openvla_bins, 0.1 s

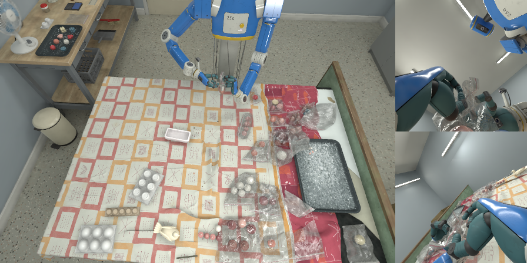R 139 -325 1417, 99 5 13, 3 86 -51, 26, tips 16 19 106, 16 75 108, 6 43 74. L 154 -335 1411, -94 -22 -26, -33 47 82, 0, tips 17 -42 104, 19 -54 106, 6 -45 63. Base. Camera 2072, -1 -51 -86

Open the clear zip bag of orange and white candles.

131 128 128 128 129 127 69 128 128 128 128 128 128 128 128 128 128 128 128 128 128 128 0 128 128 128 128 128 128 128 128 128 128 128 128
